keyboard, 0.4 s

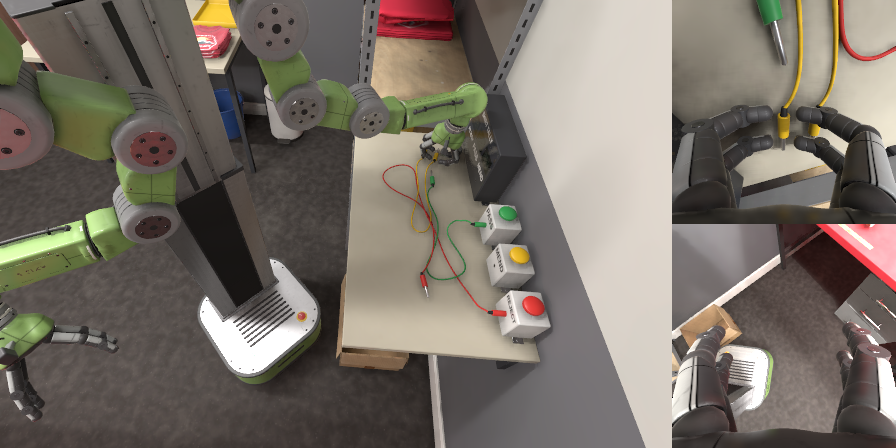R -480 687 126, 49 79 -36, -65 7 -76, 126, tips 18 -74 147, 18 74 147, -18 74 147, -18 -74 147. L 346 767 812, -6 98 18, -92 -13 38, 22, tips 18 19 131, 18 -19 130, -18 -19 130, -18 19 131. Base. Camera 776, 2 82 57, 100 -2 0

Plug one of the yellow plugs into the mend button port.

L> f5 x11 thumb 0 -6 0 index 0 7 0 middle 0 8 0 ring 0 -7 0
